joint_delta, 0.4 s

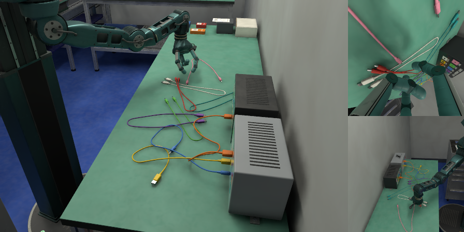R joints -65 64 42 -1 -107 111, 391 461 907, 45 -47 -76, 53 -54 65, 34, tips 0 29 106, 21 12 152, -20 12 152. Torso joints 570. Base. Camera 868 -692 1488, -36 75 -56, 91 42 -1

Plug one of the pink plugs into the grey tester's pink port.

R490473524486501471501i500500499m500500500 B500500500
